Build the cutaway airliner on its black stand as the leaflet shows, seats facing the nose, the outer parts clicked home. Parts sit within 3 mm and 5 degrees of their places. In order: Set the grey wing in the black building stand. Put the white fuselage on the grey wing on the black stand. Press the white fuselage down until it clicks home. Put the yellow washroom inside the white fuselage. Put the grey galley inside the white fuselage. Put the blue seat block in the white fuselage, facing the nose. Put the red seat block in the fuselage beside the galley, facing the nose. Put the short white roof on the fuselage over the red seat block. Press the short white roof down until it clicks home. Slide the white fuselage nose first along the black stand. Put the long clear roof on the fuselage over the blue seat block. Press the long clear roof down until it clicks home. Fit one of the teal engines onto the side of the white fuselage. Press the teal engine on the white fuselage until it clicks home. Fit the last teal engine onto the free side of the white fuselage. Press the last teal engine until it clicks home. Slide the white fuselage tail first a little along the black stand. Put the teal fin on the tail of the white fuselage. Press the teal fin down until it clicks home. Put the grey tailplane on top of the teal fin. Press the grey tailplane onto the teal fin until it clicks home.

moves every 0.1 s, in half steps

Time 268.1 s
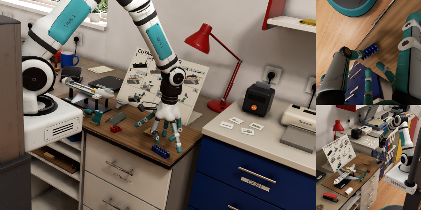C523 R526646519500600501571500571044t500470647i611464631m518525647r483524647l388463629e467506491

hold
R498500500
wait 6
R500512498
R500526498498500498500
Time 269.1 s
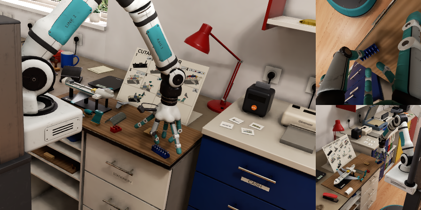C523 R526648519500600500571500570044t500470647i611464631m518525647r483524647l388463629e467506491

R500534498
R498534498
R498530498
R498522498
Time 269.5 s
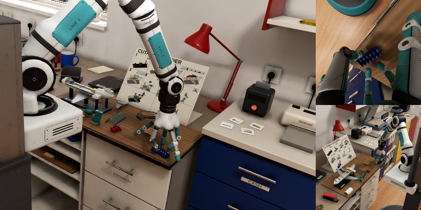C523 R526655519500600500571500570044t500470647i611464631m518525647r483524647l388463629e472510493

R498512500
R500506500
hold
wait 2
Rt500503500i502499498m498497500r502497500
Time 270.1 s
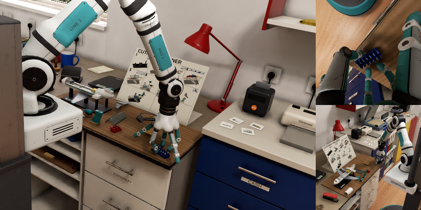C523 R526657519501600500571500570044t500470647i611464631m518525647r483524647l388463629e473511494

Rt500507500m495494500r504494500
Rt500510500m494491500r506492500
Rt500511500i501500499m493490500r507491500
R498500498t500502499m498497499r502498499
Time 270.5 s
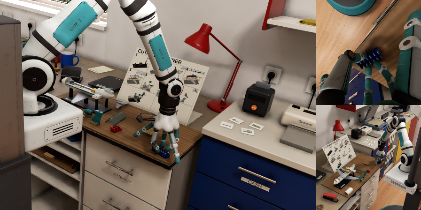C523 R526657519501600500571500570027t500479648i612463630m513517648r488518648l388463629e473511494

Rt500505497i498501502m497495497r503495497l503501503
Rt500510493i496501504m495492494r504492494l505502504
Rt500513493i493502506m494491494r505491494l506502505
R498496500t500513493i492502506r505491495l506502505
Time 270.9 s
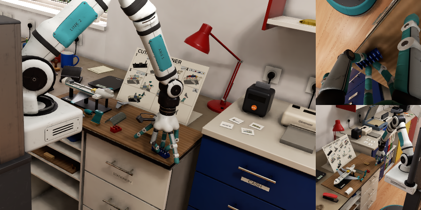C523 R526657519501600500571500570024t500479646i607465634m511517646r489516645l393465633e473511494

R498490500i493502505m495491495l506502505
R500484498i494502504l506502504
R500480498i494502504m496491496r504491496l506502504
R498472500i494502504l506502504
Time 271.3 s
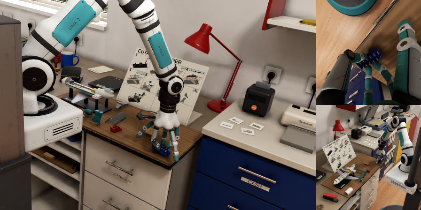C523 R526654519501600500571500570024t500479646i599467640m511517646r489516646l399467638e471510493

R498464500i494502504l507502504
R498464498
R500468498i497501502m497490495l507502504
R500478500
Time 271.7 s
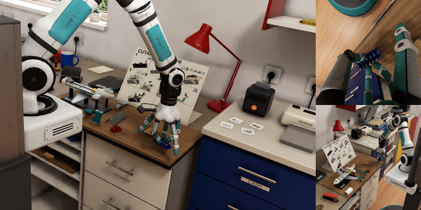C523 R526647519501600500571500570024t500479646i594469643m511516646r489516646l407469643e467506491

hold
Rr503490496l504501502
hold
hold
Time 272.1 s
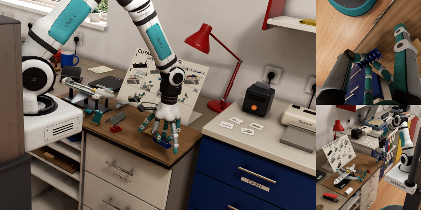C523 R526646519501600500571500571024t500479646i594469644m511516646r489516646l411471645e467506491

R493480503500496500500
R486460512500490500500
R471450527503474496500
R454452543503460494500
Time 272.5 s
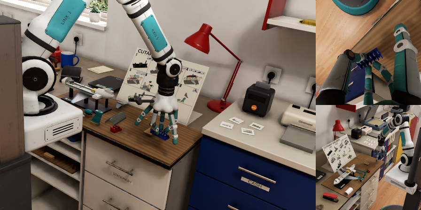C523 R522638523502600501560498580024t500479646i594469644m511516646r489516646l411471645e461502490

R442460555504450490500
R437468560507444485500m498490495r502490495
R439474558509442483500
R442480553509442481500
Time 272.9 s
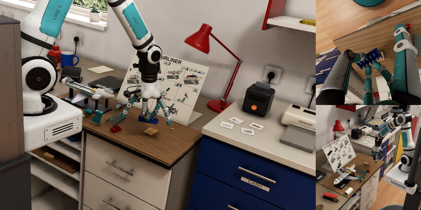C523 R509632537512599508522489597024t500479646i594469644m511516646r489516646l411471645e447497489

R445484549509444481500
R447486548507444481500
R447486550505442481500
R446486552503440482500
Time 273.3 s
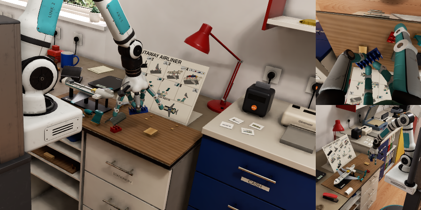C523 R497629548521596520476485596024t500479646i594469644m511516646r489516646l411471645e438494486

R444488551498438486500
R446490554496434489500
R446490554494434489500m499490496r501489496
R446490554492434488500
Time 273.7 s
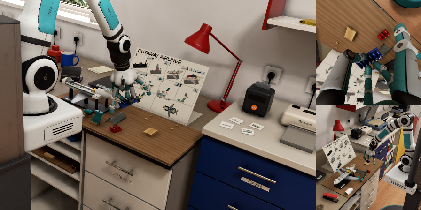C523 R485627561519595525432494573024t500479646i594469644m512516646r488516646l411471645e434493487

R444490553492434488500
R446492554494434489500
R446492554494434487500
R446492556494436487500
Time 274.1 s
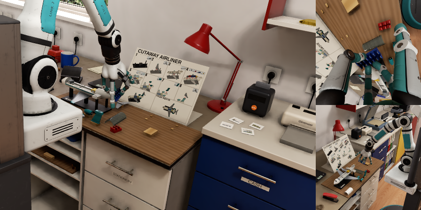C523 R473625573515595528405506532024t500479646i594469644m512516646r488516646l411471645e432494490

R446492556492436488500
R446494554490436490500
R446494554485438493500
R448494554480440497500
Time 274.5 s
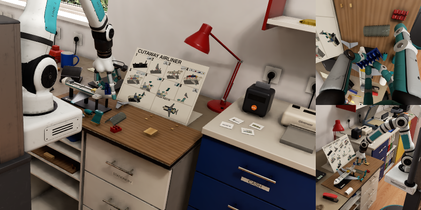C523 R461624586509597524402513484024t500479646i594469644m512516646r488516646l411471645e431496497

R450496554480444499500
R448498552480444499500
R446500556478444500500
R443502559480444501500
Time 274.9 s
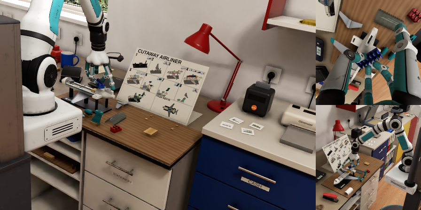C523 R449625598503600509419508443024t500479646i594469644m512516646r488516646l411471645e431501510

R438510564484444501500m500490496r501489495
R436516564488446500500
R446526552492456501500
R461532536498470502500
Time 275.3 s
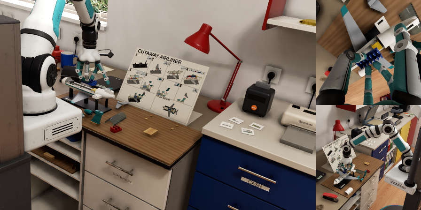C523 R436630611501600501445501417024t500479646i594469644m512516646r489515646l411471645e428510524

R479530519500486500500
R493522507
R498512502502500500500
hold
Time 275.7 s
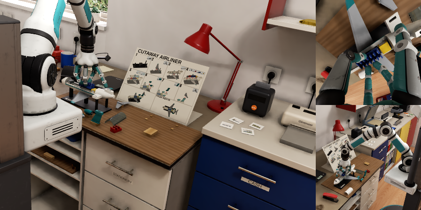C523 R434634613501600501448501415024t500479646i594469644m512516646r489515646l411471645e427513528

hold
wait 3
R503496496
Rm501490496r500489495
hold
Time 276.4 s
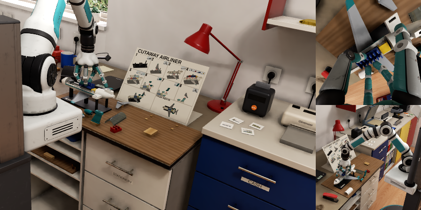C523 R435634613501600501448502415024t500479646i594469644m512515646r489515646l411471645e427513528

hold
hold
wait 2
R499500496502500502500
R497502493
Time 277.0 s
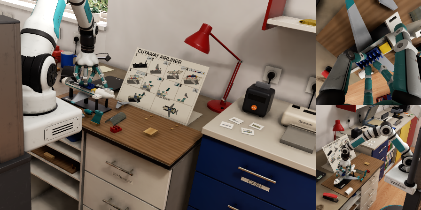C523 R434634613500600502448502415024t500479646i594469644m512515646r489515646l411471645e427513528

R499506494502500502500
R499510496
R500512498t500514493m501491497r499489496
R500510498
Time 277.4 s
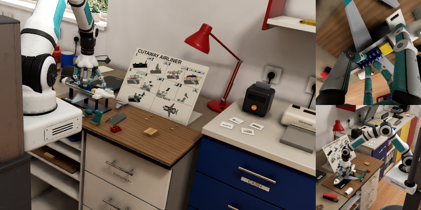C523 R434637612499600502448501415024t500479646i594469644m512515646r488515646l411471645e427513529

R500508498
R500506498
hold
hold
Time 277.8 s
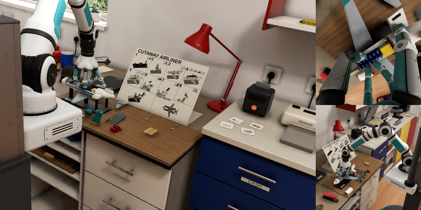C523 R434638612499600502448502415025t500478646i594469644m512516646r488516646l411471645e427514530

hold
Rt500507497m500495499r500495498
Rt500499500m500499500r500499500
Rm500501500r499500500
Rm501501500r499501500
Rt500500499
Rt500499500m502501500r499501500
Rt500495500i501500499m504504500r496504500l498500499
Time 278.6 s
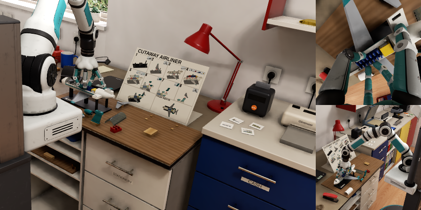C523 R434638612499600502448502415028t500476646i594469644m513517647r488517646l411471645e427514530

Rt500495500i510497493m504505500r496505500l488496494
Ri511497492l487496492
Rt500499500i513496491m501503500l485495490
R501494496t500501500i511496491l488496491
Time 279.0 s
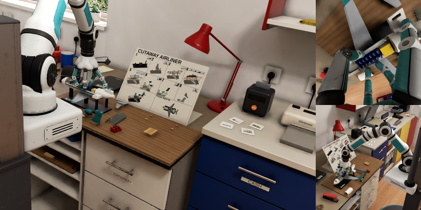C523 R434638612499600502448501415039t500471646i603466637m516522647r484521646l399467638e427514530

R501488496i509497493l489497492
R500480498
R500470498l496499496
R503464494502508500500i501500499
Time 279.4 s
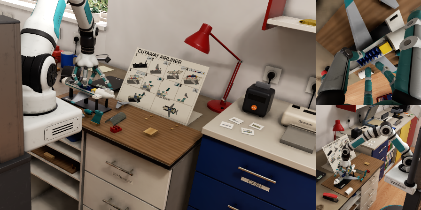C523 R434634612499600502448502415039t500473646i612463630m516522646r484522646l388464630e427513528

R509462485502518500500
R519464475502534500500l496499496
R526468466504550501500l496499496
R527474462508558501500i502499498
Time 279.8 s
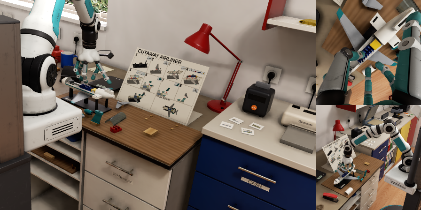C523 R438627608500600505428503430039t500473646i611464631m516522646r484522646l390465632e428507521

R527478460512560502500l496498496
R527482462514560502500
R525484464513560504500
R522486465515558505500l498499498
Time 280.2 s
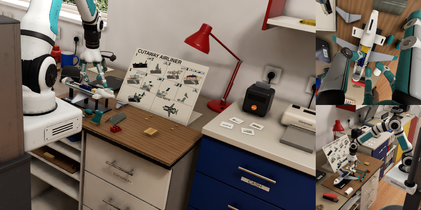C523 R443623600501599514405506470039t500473646i613463629m516522646r484522646l388463630e429501510

R522488467517558505500l499500499
R522488467517558507500
R522488467517558509500
R522490467516558511500
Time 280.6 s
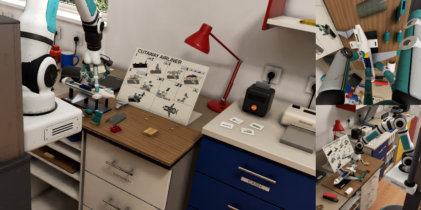C523 R448621594505597526401501514039t500473646i613463629m516522646r484522646l387463629e428496500

R522490469514560513500
R522490469512560514500
R522492469509560516500
R522492469507562516500
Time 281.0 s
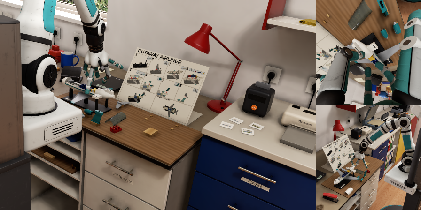C523 R453619588508594532418488556039t500473646i613463629m516522646r484522646l387463629e428494493

R524492468505564517500
R524492470505562519500
R522494469505562519500
R522494469505562517500
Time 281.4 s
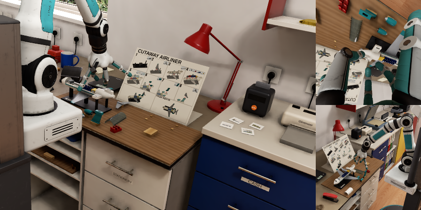C523 R458618581510594531455476586039t500473646i613463629m516522646r484522646l387463629e428493488

R522494469505562517500
R524494470505564519500
R524496470505564519500
R522500469507562517500
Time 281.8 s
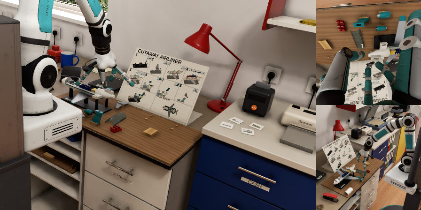C523 R463617575511595530504470595039t500473646i613463629m516522646r484522646l387463629e427492484

R522500469507562516500
R524500470505562517500
R524502470505562517500
R524504470503562517500
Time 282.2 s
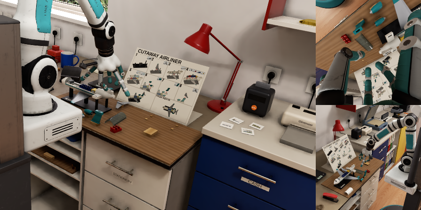C523 R468618569513595529550469581039t500473646i613463629m516522646r484522646l387463629e427492481

R522506469501562518500
R521510471499562518500
R521512473497560518500
R521516473495560517500
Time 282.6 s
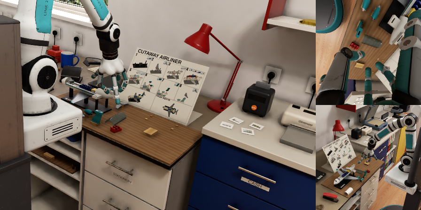C523 R472620563512597522585479549039t500473646i613463629m516522646r484522646l387463629e428492482

R521520475493558517500
R520524479491558517500
R516528480491558515500
R515530482492560513500
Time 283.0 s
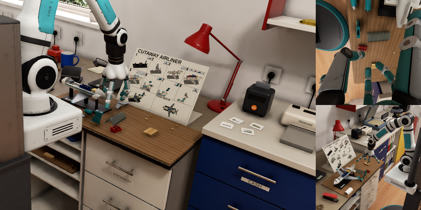C523 R476626558507599512599492507039t500473646i613463629m516522646r484522646l387463629e433493488

R513534482490560512500
R511540486490560510500
R508546489492562509500
R506546491495558507500
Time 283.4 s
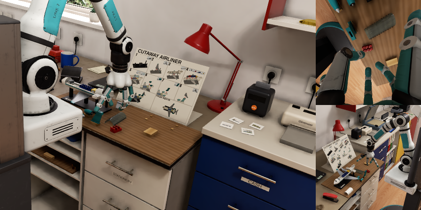C523 R478635555502600503593499462039t500473646i613463629m516522646r484522646l387463629e439497496

R505544493497550504500
R503540494498538502500
R501538496500524500500
R501526496500512500500
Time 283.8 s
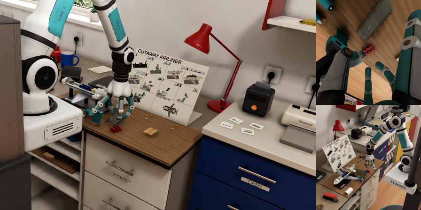C523 R479644554500600501577500437039t500473646i613463629m516522646r484522646l387463629e444500503

R501510496
hold
hold
hold
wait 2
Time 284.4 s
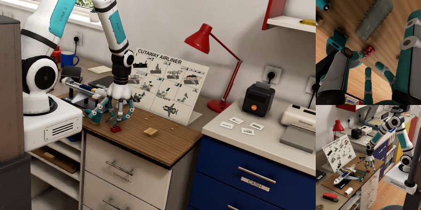C523 R479646554500600501576500435039t500473646i613463629m516522646r484522646l387463629e445501504

R500514498t500497500m502502500r499503500
R502530500500498500500
R502538500
R500538498
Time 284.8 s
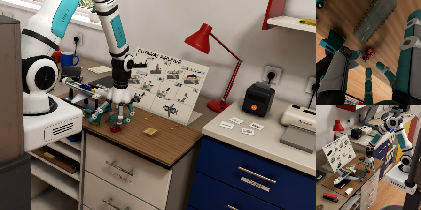C523 R479651554500600500577500436044t500470646i613463629m518524646r483524646l387463629e448504508

R498530498
R500520498
R500512498
R501508496
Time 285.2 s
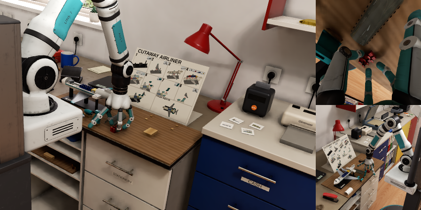C523 R479657554500600500577500436045t500470646i613463629m518524646r483525646l387463629e450506511

hold
hold
hold
Rt500503500m498498500r501498500
Rt500506500m496495500r503495500
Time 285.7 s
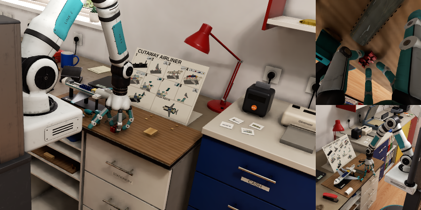C523 R479657554500600500577500436043t500471646i613463629m517524647r483524646l387463629e450507512

Rt500509500m494492500r505492500
Rt500511500m493490500r507491500
Rt500506500m497495500r504495500
Rt500504498i499500501m498497498r502497498l502501502
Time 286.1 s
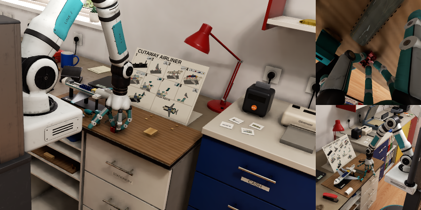C523 R479657554500600500577500436027t500479647i613463629m513517648r488518647l387463629e450507511

Rt500508495i496501503m496494495r503494496l505502505
Rt500512492i493502506m494491493r505491494l506502505
R500496498r505492495l506502505
R500492498t500512494i494502505m495491496r504491496l506502505
